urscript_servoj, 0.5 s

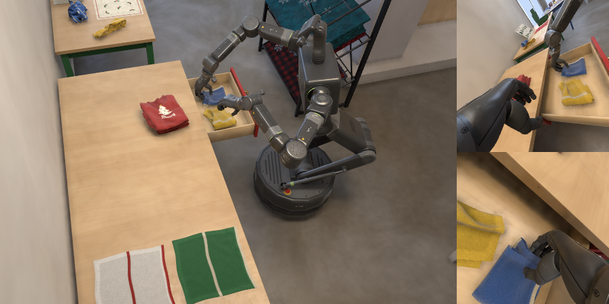R joints 103 30 -120 74 92 -50 30, 592 -187 693, -36 -10 -93, 89 25 -38, 35, tips 15 22 124, 21 72 125, 4 72 125, -13 72 122, -27 74 110. L joints 96 64 -75 124 80 -54 20, 481 152 923, 15 -15 -98, -70 68 -21, 40, tips 15 -20 124, 21 -74 125, 4 -75 125, -13 -75 121, -27 -77 109. Torso joints 172. Base. Camera 594 1566 2383, -6 -62 -78, -100 2 6
servoj([1.7955, 0.5244, -2.0858, 1.2959, 1.6131, -0.8793, 0.5195]) # right
rq_move(163) # right
set_thumb([0.015, 0.022, 0.124]) # right
set_index([0.021, 0.072, 0.125]) # right
set_middle([0.004, 0.072, 0.125]) # right
set_ring([-0.013, 0.072, 0.122]) # right
set_little([-0.027, 0.074, 0.110]) # right
servoj([1.6771, 1.1197, -1.3028, 2.1640, 1.3981, -0.9357, 0.3432]) # left
rq_move(149) # left
set_thumb([0.015, -0.020, 0.124]) # left
set_index([0.021, -0.074, 0.125]) # left
set_middle([0.004, -0.075, 0.125]) # left
set_ring([-0.013, -0.075, 0.121]) # left
set_little([-0.027, -0.077, 0.109]) # left
set_torso([0.172])
set_base([0.000, 0.000, 0.0000])

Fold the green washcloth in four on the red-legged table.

servoj([1.8072, 0.5381, -2.0824, 1.3205, 1.5695, -0.8381, 0.5540]) # right
rq_move(138) # right
set_thumb([0.015, 0.016, 0.124]) # right
set_index([0.021, 0.078, 0.125]) # right
set_middle([0.004, 0.077, 0.125]) # right
set_ring([-0.013, 0.077, 0.122]) # right
set_little([-0.027, 0.079, 0.110]) # right
set_thumb([0.015, -0.019, 0.124]) # left
